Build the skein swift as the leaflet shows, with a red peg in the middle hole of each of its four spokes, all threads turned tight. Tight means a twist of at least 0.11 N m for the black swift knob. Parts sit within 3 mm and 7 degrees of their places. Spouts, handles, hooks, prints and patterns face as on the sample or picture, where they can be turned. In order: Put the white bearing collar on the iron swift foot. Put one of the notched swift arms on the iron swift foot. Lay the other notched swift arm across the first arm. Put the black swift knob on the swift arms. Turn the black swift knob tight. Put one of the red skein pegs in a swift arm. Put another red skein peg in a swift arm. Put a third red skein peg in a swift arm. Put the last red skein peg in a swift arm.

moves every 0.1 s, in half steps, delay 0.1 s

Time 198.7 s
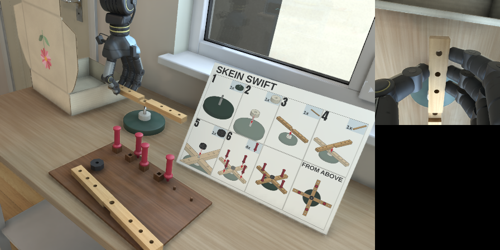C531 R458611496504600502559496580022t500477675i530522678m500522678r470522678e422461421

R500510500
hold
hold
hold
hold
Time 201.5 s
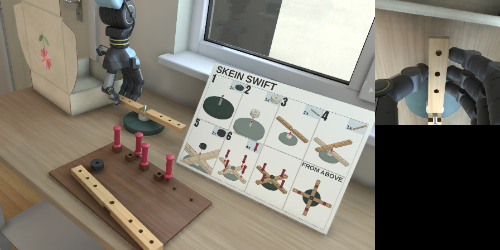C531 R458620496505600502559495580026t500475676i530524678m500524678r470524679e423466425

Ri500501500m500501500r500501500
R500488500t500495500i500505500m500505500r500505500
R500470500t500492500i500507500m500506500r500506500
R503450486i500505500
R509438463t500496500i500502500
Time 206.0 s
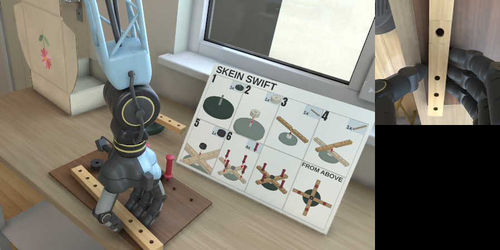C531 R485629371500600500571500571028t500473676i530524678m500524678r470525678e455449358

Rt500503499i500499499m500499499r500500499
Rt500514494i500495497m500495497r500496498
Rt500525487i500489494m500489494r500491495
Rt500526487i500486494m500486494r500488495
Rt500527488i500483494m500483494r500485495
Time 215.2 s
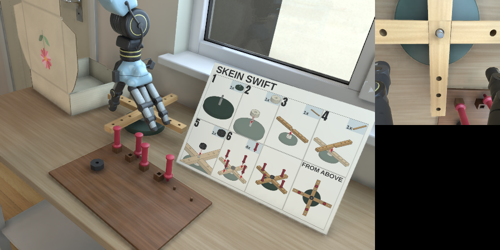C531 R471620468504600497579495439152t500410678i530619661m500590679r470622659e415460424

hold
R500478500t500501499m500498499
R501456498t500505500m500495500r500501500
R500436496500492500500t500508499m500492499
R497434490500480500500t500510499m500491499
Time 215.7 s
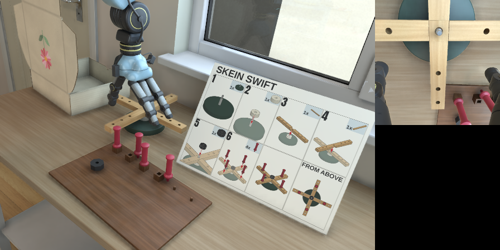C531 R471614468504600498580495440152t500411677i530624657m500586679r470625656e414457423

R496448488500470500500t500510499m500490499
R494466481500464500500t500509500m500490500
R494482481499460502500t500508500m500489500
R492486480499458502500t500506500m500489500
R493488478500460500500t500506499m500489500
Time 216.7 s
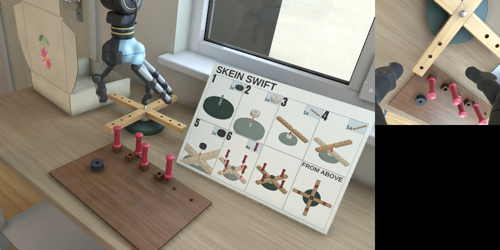C531 R467602459506600500600494502095t500435676i530624657m500553678r470625657e415444406

R494496475500460500500t500509500m500488500
R492498476497460501500t500510500m500488500
R492498476499462502500t500509500m500488500
R492498476500462500500t500509500m500495500
R494498475500460500500t500510500m500495500
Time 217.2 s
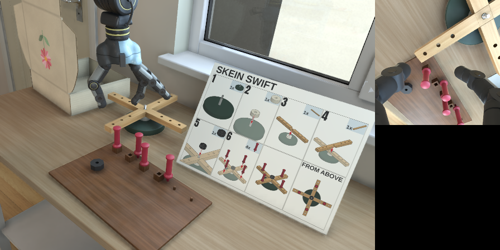C531 R465601452505600502593494537065t500447676i530624657m500536678r470625657e418441398

R493500474498460499500t500511500
R494500476498460499500t500512500
R492500476499460502500t500507500m500500501
R492500476499460502500t500506499i500498502m500489498r500497502
R493502474500460500500t500501500i500501500m500499500r500499500
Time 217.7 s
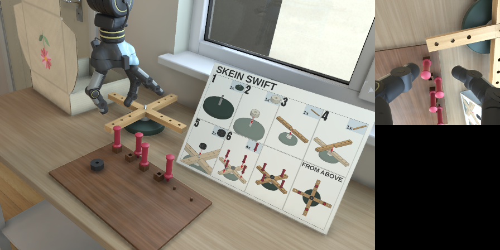C531 R464601446505600503573494568049t500460676i530624657m500533678r470625657e421438391

R492504476498460499500t500503500m500501500r500501499
R492502476498460499500t500504501m500505501
R494504476499460502500t500504500
R494504475499460502500
R494506475500460500500t500501500
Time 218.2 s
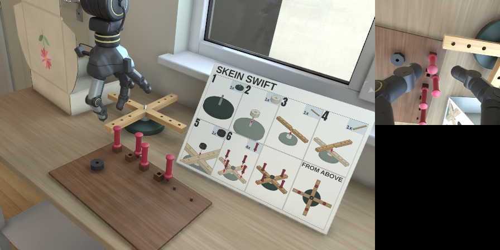C531 R462602440504600504544495590044t500465676i530624658m500532678r470625656e424437385

R492506476498460499500
R494506476498460499500
R496506477498462499500
R496508477499460502500
R494510476499460502500
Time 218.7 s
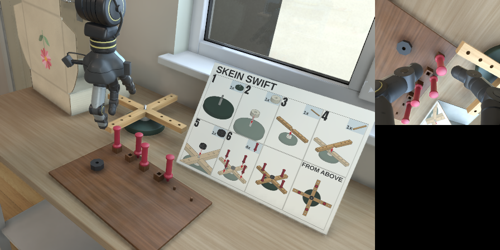C531 R460604434503600504510496599044t500465676i530624658m500532678r470625656e428436379

R496512477500460500500
R496512477498460499500
R496512477498460499500
R498512478498460499500
R497514480497460501500
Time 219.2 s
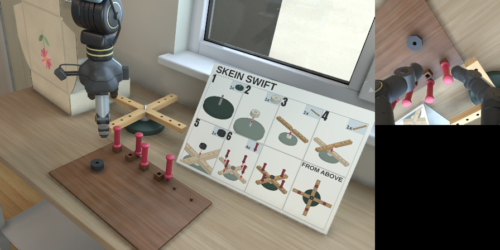C531 R459607427502600503469497595044t500465676i530624658m500532678r470625656e434438374

R495514479497460501500
R497516480500462500500
R497516480500462500500
R498516482498460499500
R498516482498460499500
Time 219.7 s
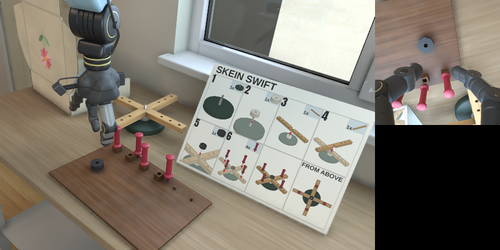C531 R458611423501600502441498581044t500465676i530624658m500532678r470625656e438439371

R498516482498460499500
R497518480497460501500
R498520482497460501500
R498524482498462499500
R497534486500468500500
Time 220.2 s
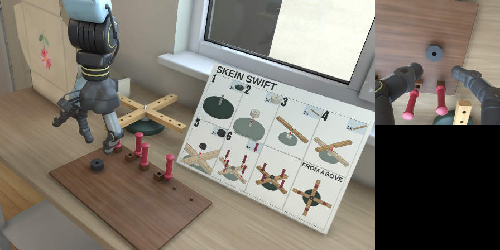C531 R458615418500600500416500554044t500465676i530624658m500532678r470625656e444443369

R498542489500476500500
R500532494e518520515
Re506508507
hold
hold
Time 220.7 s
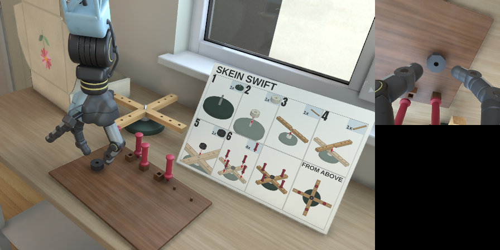C531 R457622416500600500409500542044t500465676i530624658m500532678r470625656e448447372

R501512498
R502524494
R501532496
R501528498
R498516499
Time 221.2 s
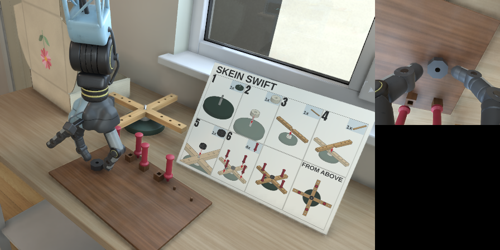C531 R458627415500600500409500542044t500465676i530624658m500532678r470625656e450450376

hold
R500500500
hold
Rt500502500m500498500
Rt500505500m500495500
R502500501500502500500t500508500m500491500
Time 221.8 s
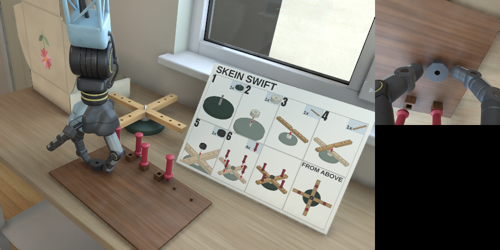C531 R457628415500600500409500542042t500466676i530624658m500531678r470625656e450451377

Rt500510500m500495500
Rt500505500m500495500
Rt500504498m500491497r500499501
Rt500514494i500497502m500473489r500493506
Rt500524489i500493506m500459480
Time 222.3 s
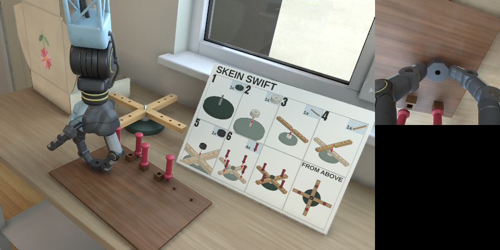C531 R458628415500600500410500543031t500472676i530624658m500526678r470625657e450451377

Rt500528488i500491507m500458478r500493506
Ri500493506m500458478r500492506
Ri500494504r500492506
R500496500i500497502r500492506
R500478500i500497502r500492505
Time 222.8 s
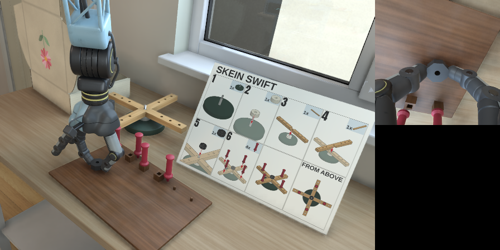C531 R458628415500600500410500543028t500473675i530610669m500524677r470613667e450451377

R502456501i500495503r500492505
R504430508500498500500i500496502r500492505
R507414522500494500500i500497502r500492504
R516412549500486500500i500496502
R524420573500478500500
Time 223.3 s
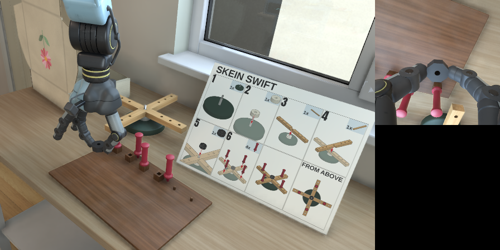C531 R459613418501600500408500540028t500473675i530605672m500524677r470600674e446444367

R529430590499472502500i500498501r500496502
R529438594499470502500i500497501r500496502
R532444597500470500500
R533448602500472500500
R534454604502472501500i500496502
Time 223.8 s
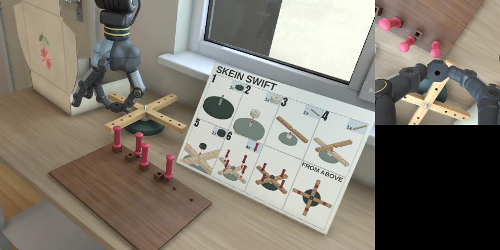C531 R466596441500600500401500516028t500473675i530599674m500524677r470595676e447444363

R537460603502472501500
R538472604500472500500
R537482607501472498500
R535500607501472498500
R534514598503476499500
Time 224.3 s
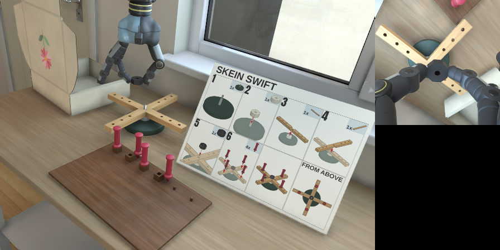C531 R476588468500600499400500491028t500473675i530596676m500524677r470595676e456454373

R524532568503484499500
R513542535501492498500
R503532510501496498500
hold
hold
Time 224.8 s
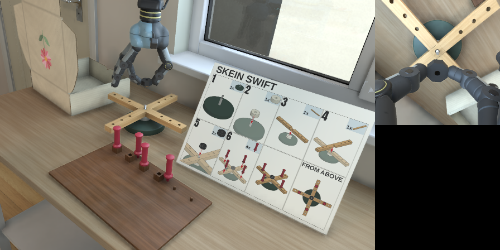C531 R480595481500600499402500480028t500473675i530596676m500524677r470595676e462466384

hold
R500512500
R500526500e512516502
R500540500
R501546498
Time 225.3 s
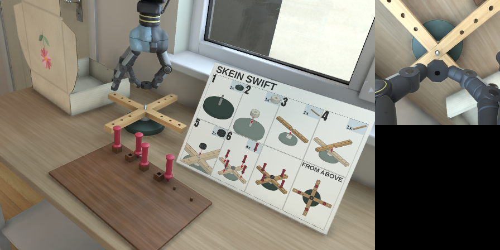C531 R480600481500600500402500480028t500473675i530596676m500524677r470595676e464469385

R498548499
R498546499
R500536500
R500526500
R501512498
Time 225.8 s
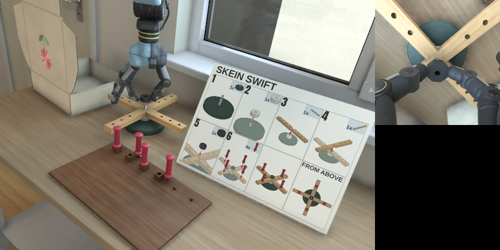C531 R480610481500600500402500480028t500473675i530596676m500524677r470595676e466473388

R501504498
hold
hold
R500502500
R501504498
R500508500
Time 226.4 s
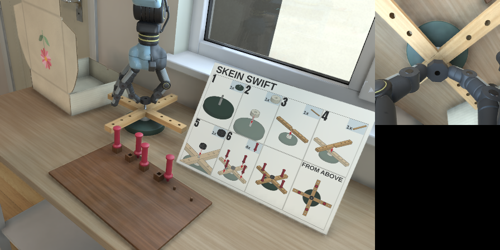C531 R480611480500600500402500480028t500473675i530596676m500524677r470595676e466474389

R500510500
R500512500
R500512500
R500508500
R500504500
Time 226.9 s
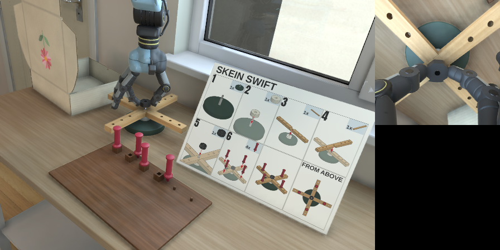C531 R480614480500600500402500480028t500473675i530596676m500524677r470595676e466476390

hold
hold
R500500500500520500500t500525490i500499500m500460481
R500500500500542500500t500524491m500462483
R500502500500568500500t500522492i500499500m500464484
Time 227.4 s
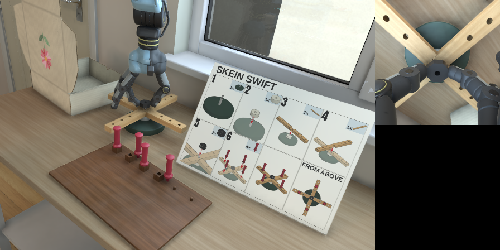C531 R480614480500600500401500489028t500473675i530595676m500524677r470595676e466476390

R500502500500586500500t500521492m500465485
R500502500498598499500m500466485
R501502498498602499500t500521493m500467486
R500502500499602497500t500520493
R498502499501602498500e464482529
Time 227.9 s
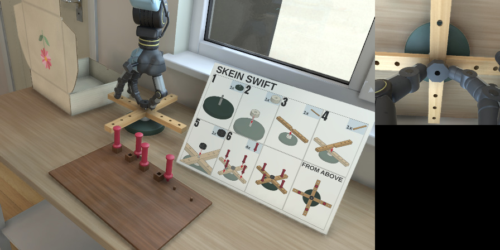C531 R480614480500600500423500564028t500473675i530594676m500524677r470595676e458470396

R500502500500602500500
R501502498500602500500
R499502497498602499500t500520493m500469487
R498502499498604499500
R498502499500606500500
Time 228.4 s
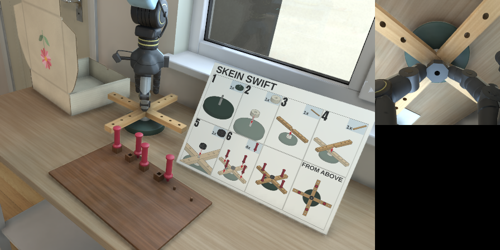C531 R480614480500600500504500600028t500473675i530594676m500524677r470595676e448465404

R498502499500608500500
R498502499500608500500
R498502499497608501500
R498502499498606499500
R498502499498606499500
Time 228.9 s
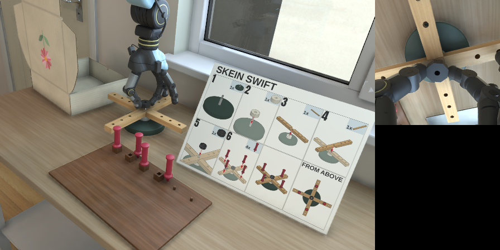C531 R480614480500600500585500553028t500473675i530594676m500524677r470595676e437463412

R498502499500606500500
R498504499500608500500
R498502499500608500500
R498502499500606500500
R500502500500606500500
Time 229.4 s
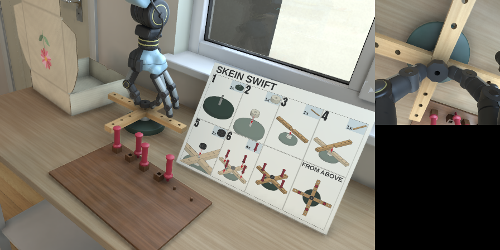C531 R480614480500600500588500453028t500473675i530594676m500524677r470595676e424463422

R500502500498606499500
R500502500498608499500e461512530
R500502500500608500500
R500502500500606500500
R500502500498604499500
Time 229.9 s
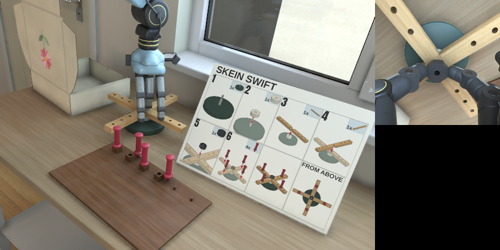C531 R480614480499600500512500401028t500472675i530594676m500524677r470595676e413466430

R500502500499584497500
R500502500501544498500
hold
R503502499500500500500t500519493m500470488
hold
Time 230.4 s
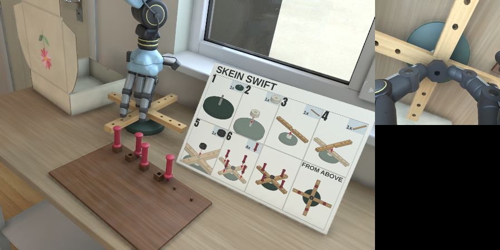C531 R480614480500600500473500404028t500473675i530594676m500524677r470595676e409468433

R500500500500500500500
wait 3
R500502500500498500500t500513496m500480493
R501502498500496500500t500503499m500495499
R501502498500494500500t500499500m500500501
R501502498500488500500m500501500
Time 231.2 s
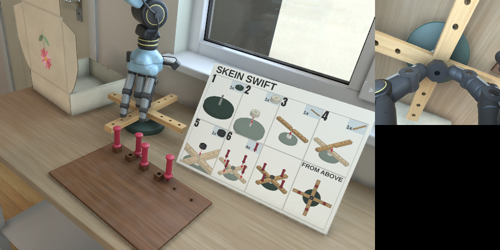C531 R480614480500600500474500403030t500472675i530594676m500525678r470595676e409468433

R500502500500456500500t500499500
R500502500500418500500m500501499
R503500499499400502500t500497500m500503500
R500498500499396502500t500494500i500513494m500506500r500512494
R500498500501394503500t500493500i500517491r500518490
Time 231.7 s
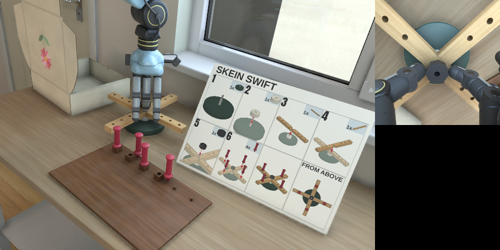C531 R480614480500600500523500403035t500469675i530594676m500528678r470595676e414466430

R500500500502392501500t500496500i500520487r500519489
R501500498502392501500t500499500i500517487r500515489
R497500501500392500500t500501500i500513490r500512491
R500498500500392500500r500509492
R500498500499392502500i500504497
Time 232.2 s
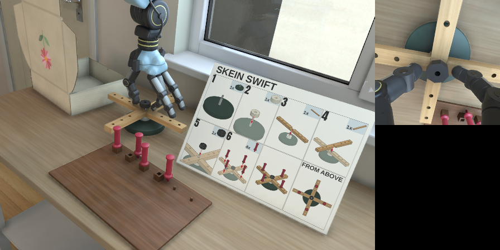C531 R480614480501600500596499473045t500464676i530621660m500533678r470621661e427463420

R500500500501392503500i500502498r500502498
R500500500501392503500i500502499r500505496
R501500498500392500500r500505496
R500498500500392500500
R500500500499392502500
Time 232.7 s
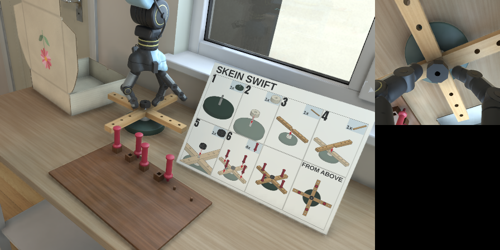C531 R480614480500600500582500557045t500465676i530625657m500533678r470624658e436463413

R500500500499392502500
R500500500502394501500
R500498500502396501500
R501500498500396500500
R500502500499396502500e547520464
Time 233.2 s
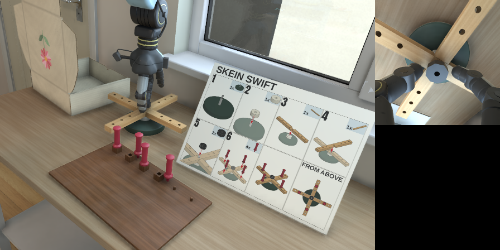C531 R480614480500600500500500600045t500465676i530625657m500533678r470623658e447465405

R500500500499398502500
R503498499502398501500
R500500500502398501500
R500500500500400500500
R500500500500402500500
